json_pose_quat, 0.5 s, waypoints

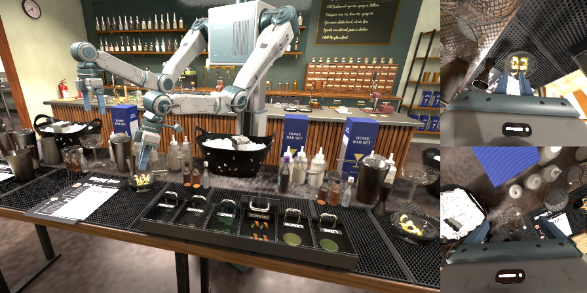R 724 -241 234, 0 0 -100, 0 100 0, 110. L 745 78 94, 28 -16 -95, 48 88 0, 23. Camera 1121 686 407, -75 -57 -35, -61 79 1
{"right": {"position": [0.724, -0.241, 0.234], "rotation": [0.001, 0.000, -1.000, 0.001], "gripper": 0.110}, "left": {"position": [0.745, 0.078, 0.094], "rotation": [0.157, 0.246, 0.956, -0.041], "gripper": 0.023}}

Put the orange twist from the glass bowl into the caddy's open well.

{"right": {"position": [0.725, -0.241, 0.233]}, "left": {"position": [0.786, 0.058, 0.079], "rotation": [0.122, 0.259, 0.958, -0.033], "gripper": 0.027}}
